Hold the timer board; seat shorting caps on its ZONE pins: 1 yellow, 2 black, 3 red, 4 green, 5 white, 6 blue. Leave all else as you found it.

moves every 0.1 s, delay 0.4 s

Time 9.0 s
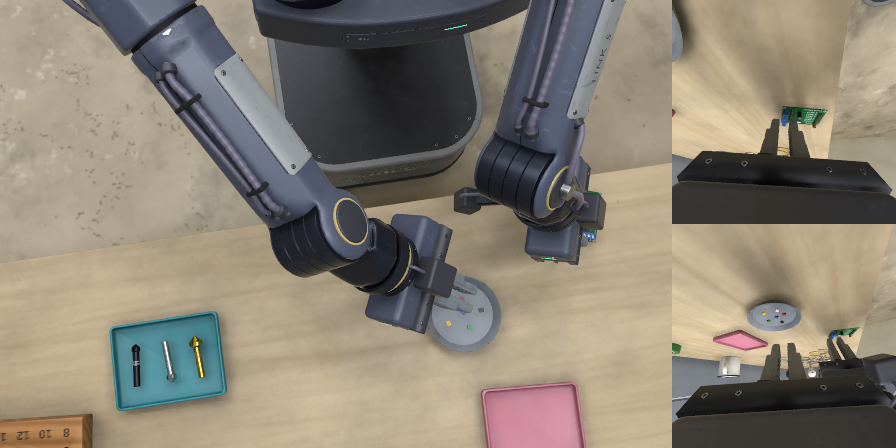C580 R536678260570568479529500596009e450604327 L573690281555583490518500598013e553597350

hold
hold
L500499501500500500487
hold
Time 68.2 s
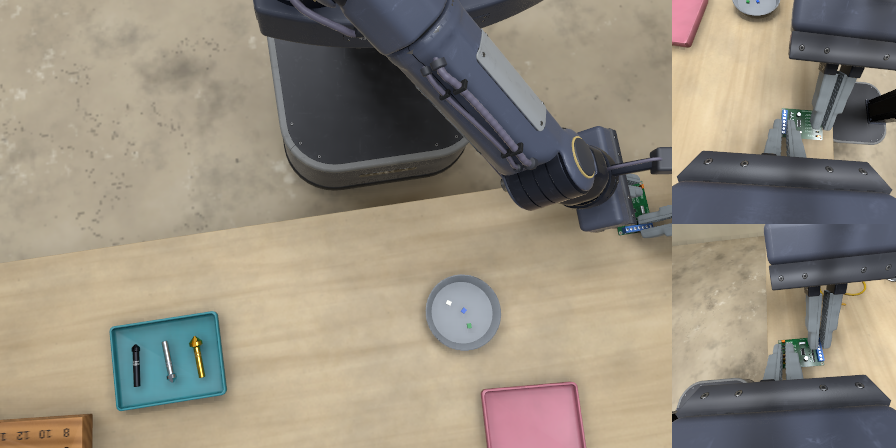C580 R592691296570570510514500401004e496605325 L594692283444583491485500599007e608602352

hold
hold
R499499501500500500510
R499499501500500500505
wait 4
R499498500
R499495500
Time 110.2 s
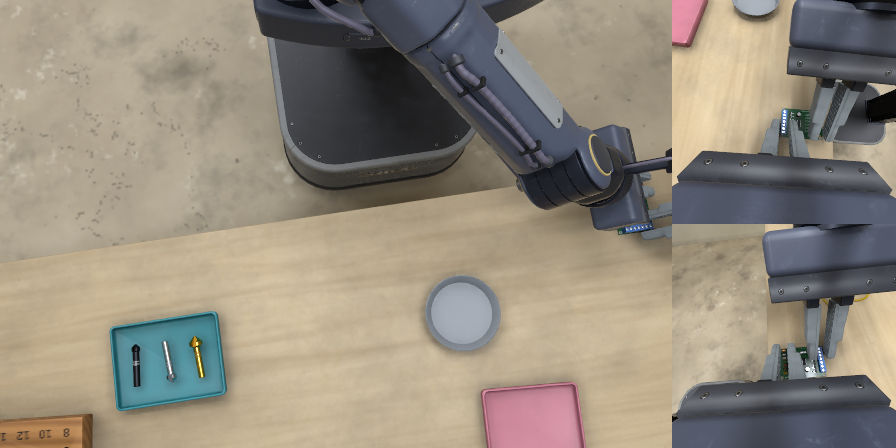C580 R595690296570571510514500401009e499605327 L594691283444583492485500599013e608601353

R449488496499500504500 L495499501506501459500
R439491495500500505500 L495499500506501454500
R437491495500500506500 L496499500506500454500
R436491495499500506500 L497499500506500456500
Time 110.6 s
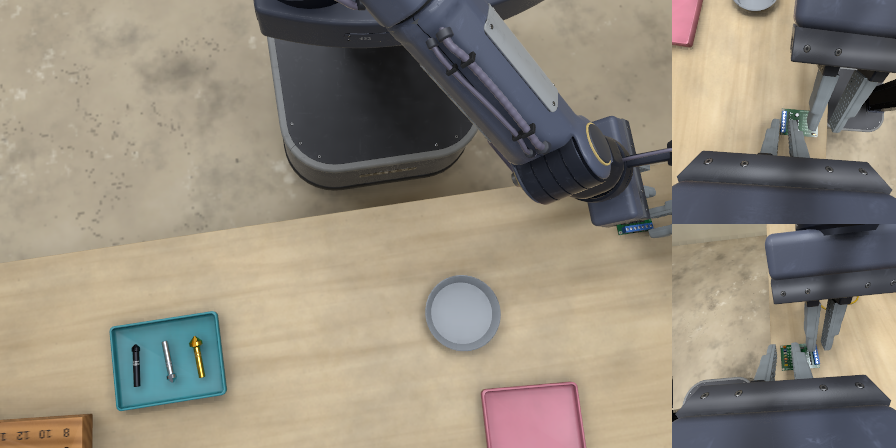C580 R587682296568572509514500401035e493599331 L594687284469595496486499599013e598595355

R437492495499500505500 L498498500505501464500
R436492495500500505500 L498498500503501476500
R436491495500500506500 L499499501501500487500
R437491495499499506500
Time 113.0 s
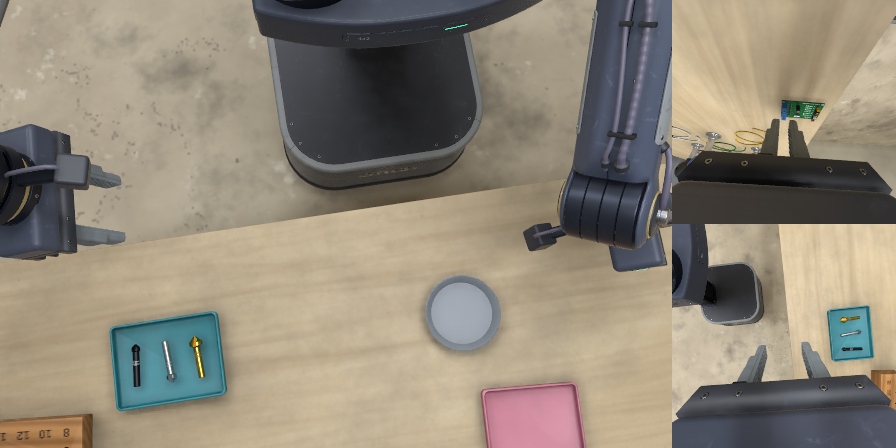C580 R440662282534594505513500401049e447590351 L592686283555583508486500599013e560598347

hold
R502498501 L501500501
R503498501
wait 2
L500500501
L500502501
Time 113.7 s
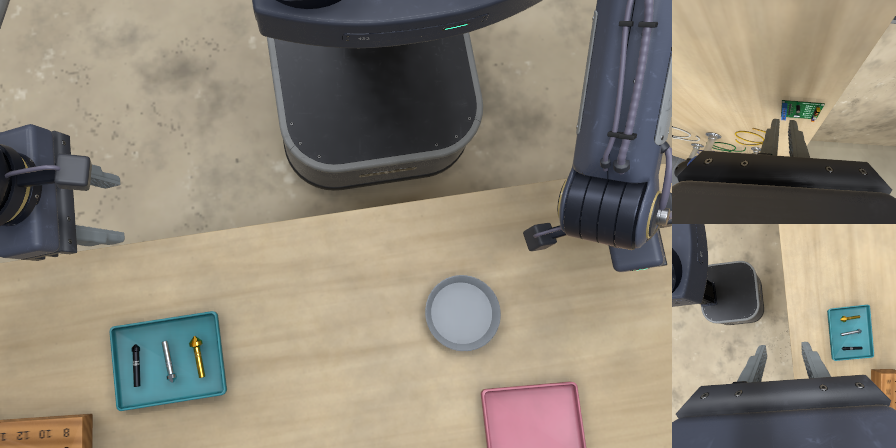C580 R440662282534594505513500401049e448590351 L592686283555583508486500599013e560598347

L501505500500499500500
L501507500
L501508500500499500500
L501508501
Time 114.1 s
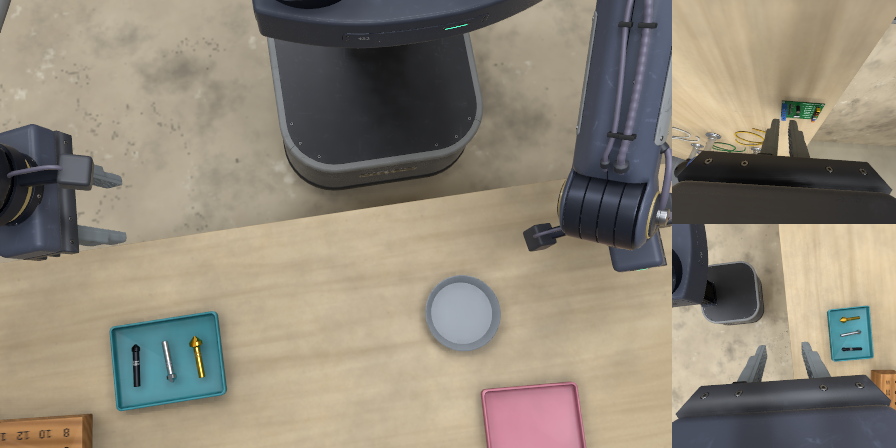C580 R441662282534594505514500401049e448590351 L591687283555583508486500599013e560598346

L501507501
L500505501
L500503501
hold
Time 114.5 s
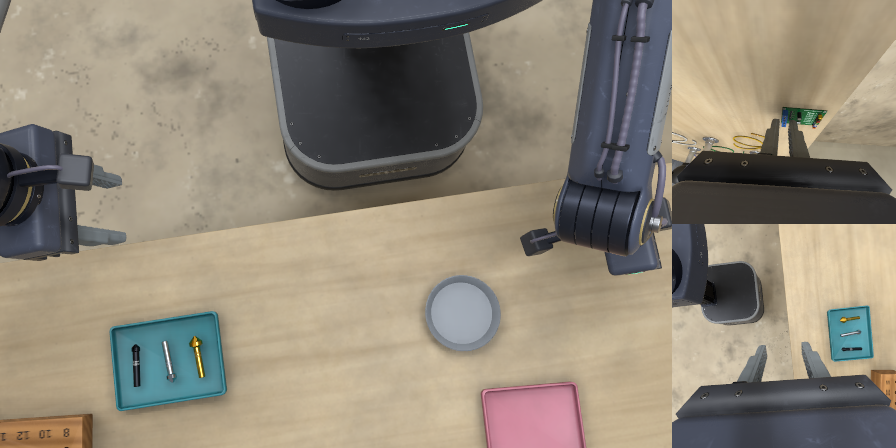C580 R441662282534594505514500401049e448590351 L592690283555583509485500599013e559600344

hold
L501499501500500500487
hold
hold
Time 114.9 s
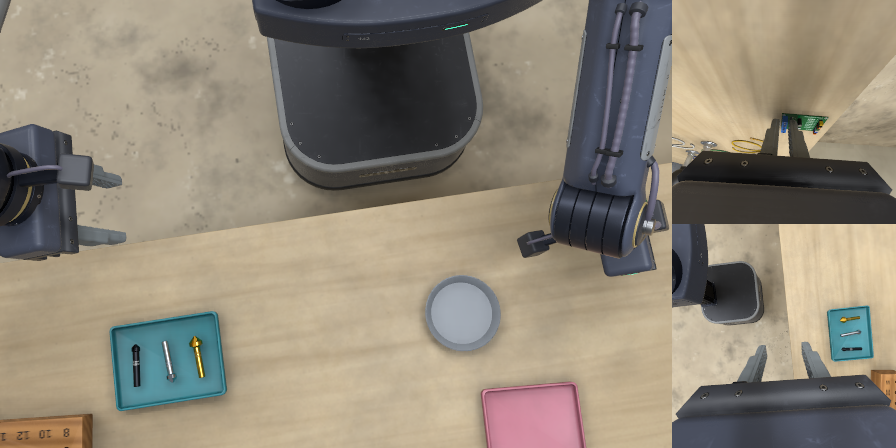C580 R441662282534594505514500401049e448590351 L592692283555583509485500599013e559600344

hold
hold
hold
L501496501
L501491501
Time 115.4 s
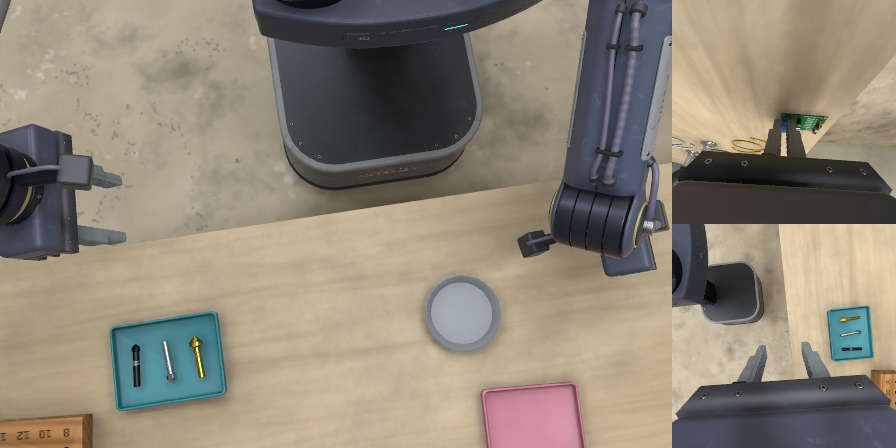C580 R441662282534594505514500401049e448590351 L592692283555583509485500599007e559600344

L500484501
L498481500500501500500
L491483498500505500500
L481488495500510500500
L467494491500516500500
L455498487500522500500
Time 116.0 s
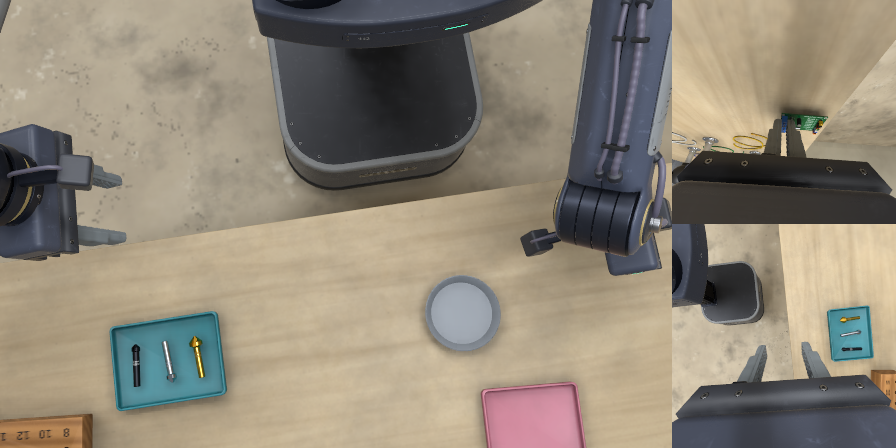C580 R441662282534594505514500401049e448590351 L591686283555583508486500599007e559598346

L448500486500525500500
L447499485500526500500
L447499485499527500500
L446500485499527501500
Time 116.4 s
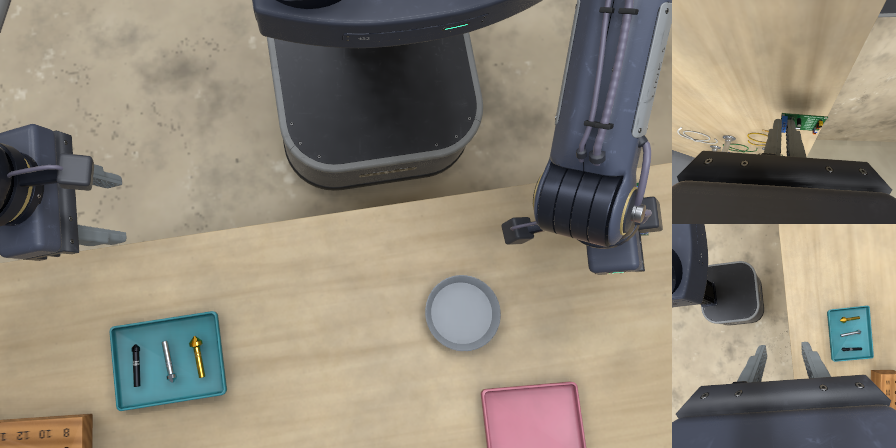C580 R441662282534594505514500401049e448590351 L580683279556583498504500600007e555597349

L446500485500526501500
L446499484500527500500
L447499485500527500500
L446499484500527501500
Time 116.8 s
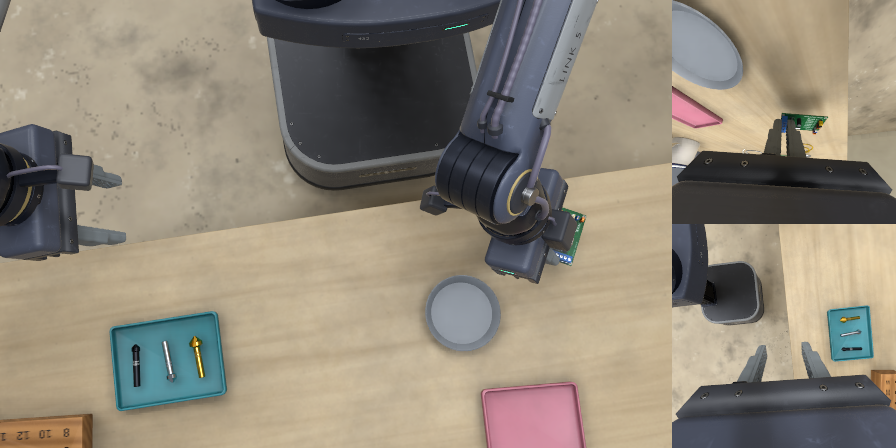C580 R441662282534594505514500401049e448590351 L556683272551583476543500590007e548597352

L447499485500526501500
L447499485499526500500
L447499485499527500500
L448499485500526501500
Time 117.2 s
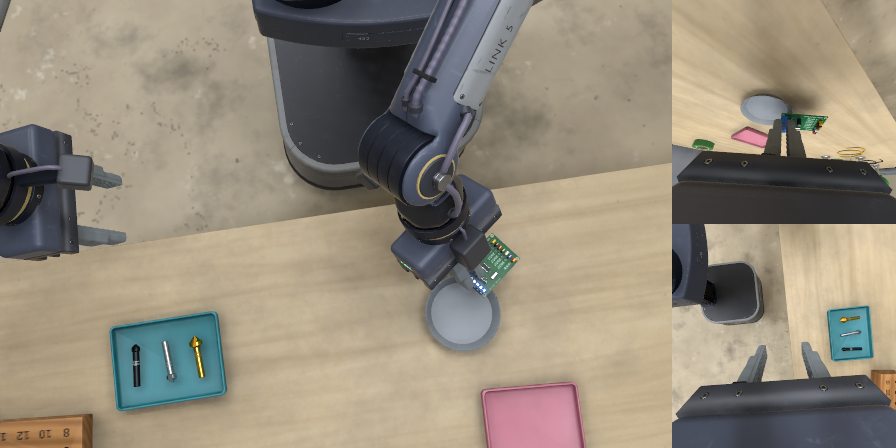C580 R441662282534594505514500401049e448590351 L532683265537583458576499565007e544600351

L451499485500525501500
L456500487500522501500
L467503491500516501500
L482507495499510500500
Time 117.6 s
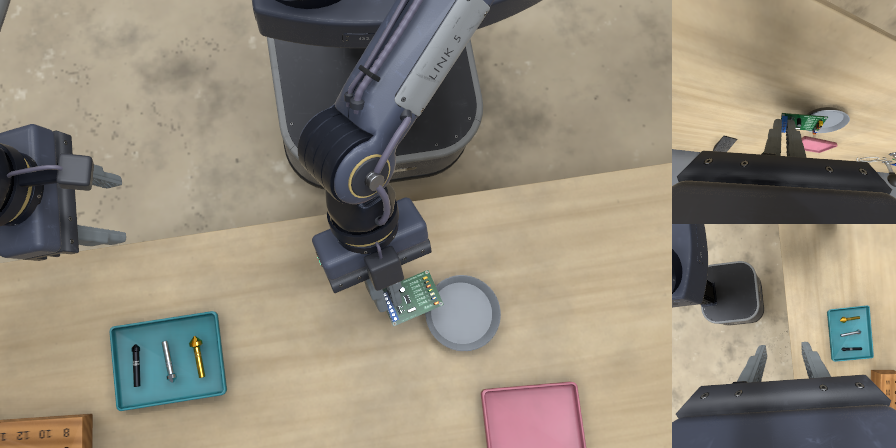C580 R441662282534594505514500401049e448590351 L508683257517583447596499529007e540605346

L493510498499505500500
L498512500
L501513501
L501512501
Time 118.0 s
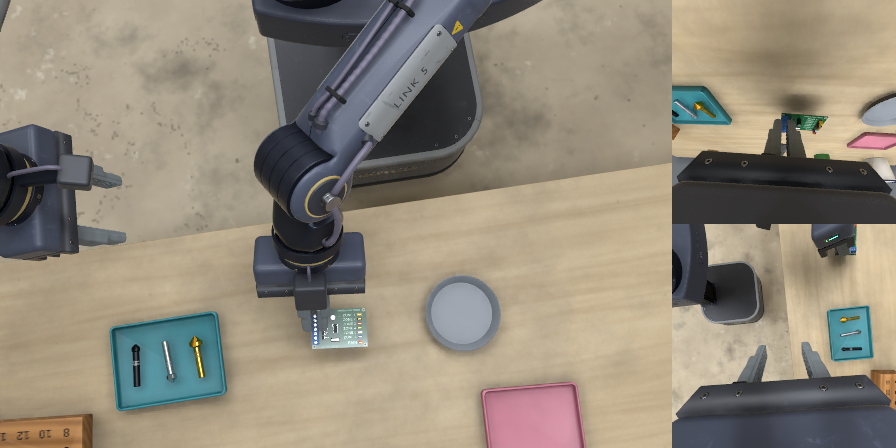C580 R441662282534594505514500401049e448590351 L490684252501583445600499501007e538611341

L501509501
L501505501
hold
hold
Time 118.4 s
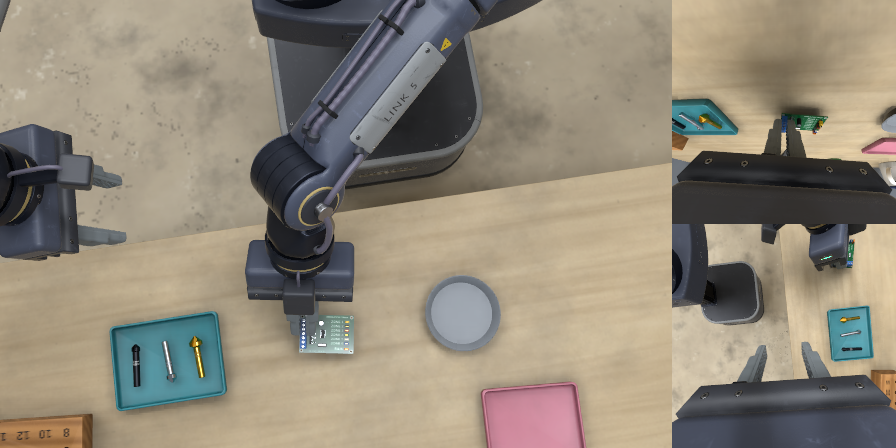C580 R441662282534594505514500401049e448590351 L489690252500583444600499498007e537613340

L501499501500500500510
L501499501500500500506
hold
hold
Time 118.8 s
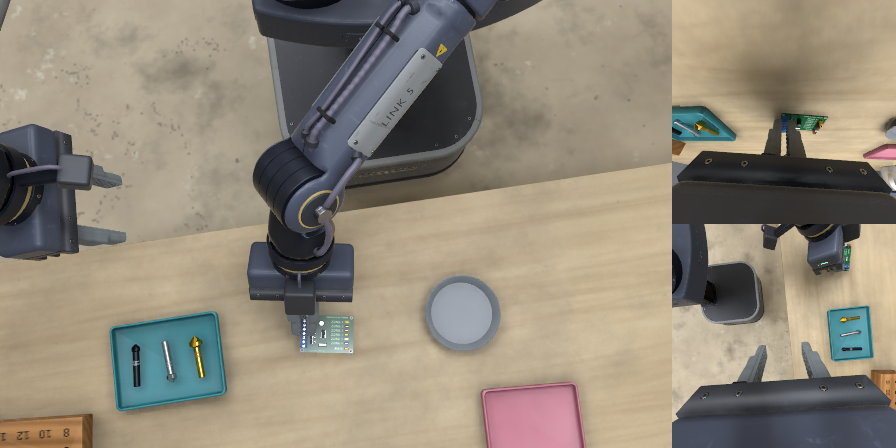C580 R441662282534594505514500401049e448590351 L489692252500583444600499498007e537614340

hold
L501494501
L502487502500500501538
L504476504501500501500e511492500
L508468508503500500500
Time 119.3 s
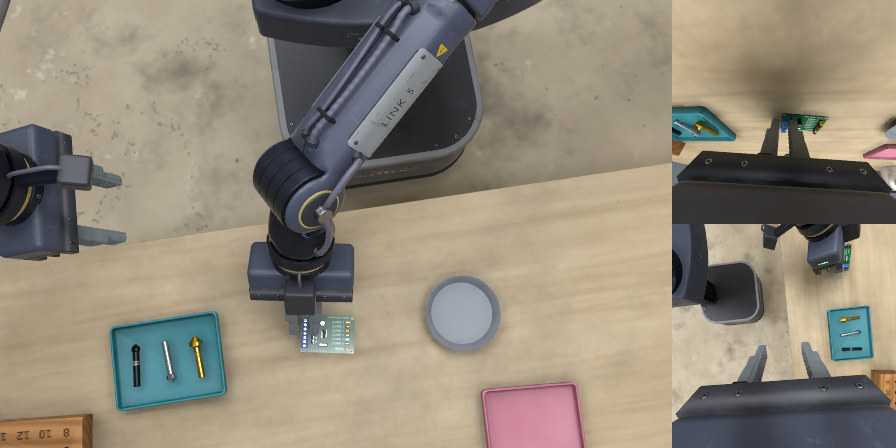C580 R441662282534594505514500401049e448590351 L489692252500583444600499498013e537614340

L517462516508500500500
L524461525511500500500
L528461528512500499500
L528463527513500499500
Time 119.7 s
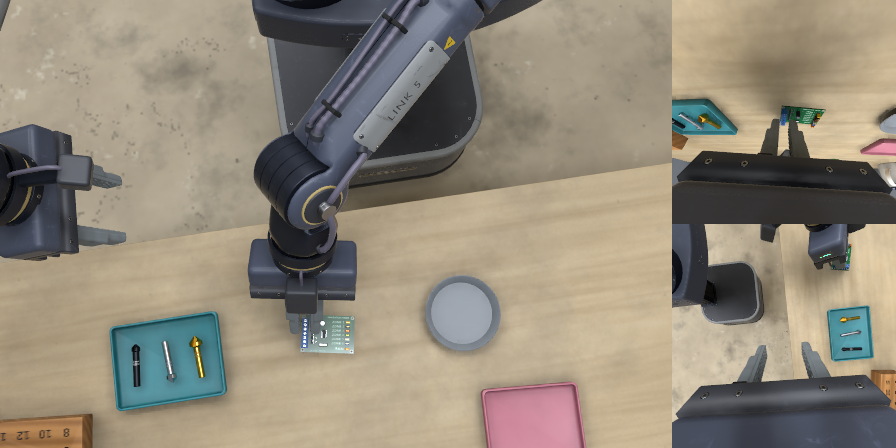C580 R441662282534594505514500401049e448590351 L490685252499584445600500498013e541610341

L520473520510500500500
L511486511505500500500
hold
L502498502501500500500
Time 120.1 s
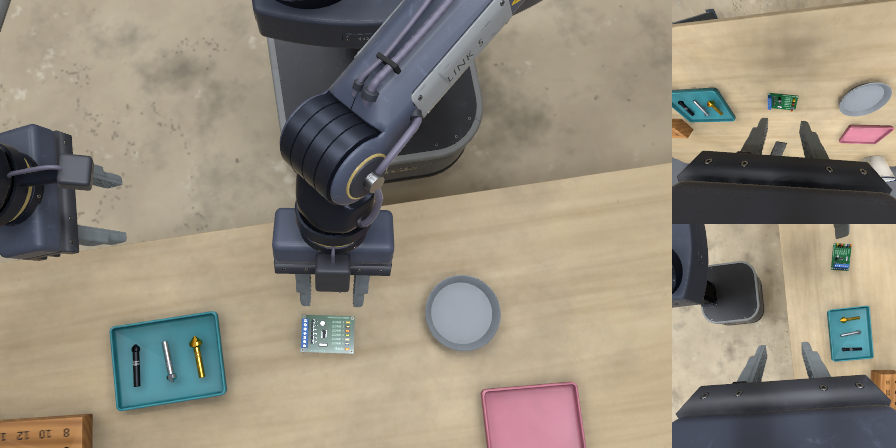C580 R441662282534594505514500401049e448590351 L500668263500591459600500498051e553601345

hold
hold
hold
hold
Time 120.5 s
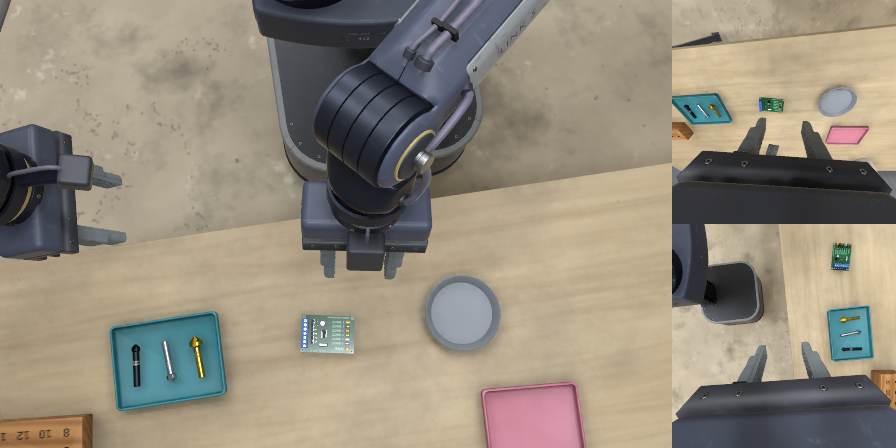C580 R441662282534594505514500401049e448590351 L504662267499594466600500498051e556599346

hold
hold
hold
hold
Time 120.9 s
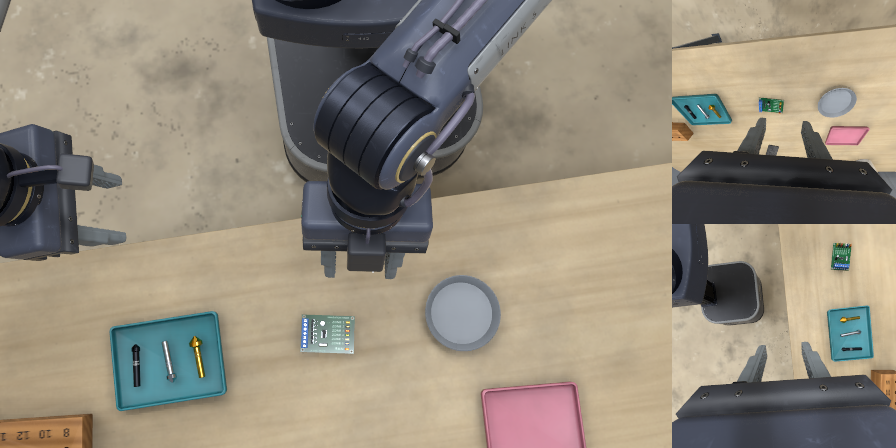C580 R441662282534594505514500401049e448590351 L505662267499594466600500498051e556599346

hold
hold
hold
hold
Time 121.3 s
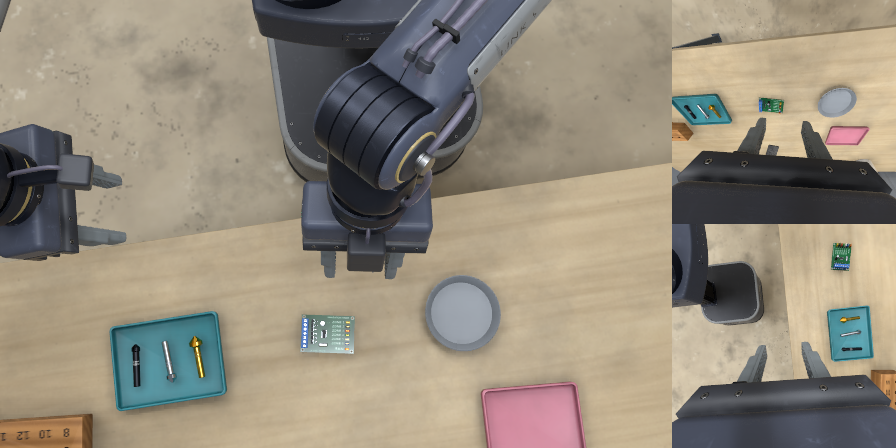C580 R441662282534594505514500401049e448590351 L505662267499594466600500498051e556599346

done
